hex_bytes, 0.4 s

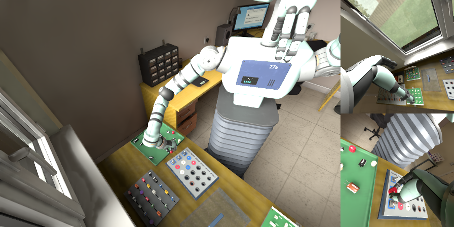R -33 794 496, 0 100 1, 98 0 22, 5, tips 13 27 105, 13 52 105, 5 37 56. L 217 135 328, 0 100 0, 30 0 95, 81, tips 13 10 103, 18 -89 104, 3 -90 105. Base. Camera 875, -3 70 71, 100 5 0

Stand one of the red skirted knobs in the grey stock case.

4898C48CC800800800FFF800800800800800800800800800800800800800800800000800800800800800800800800800800800800
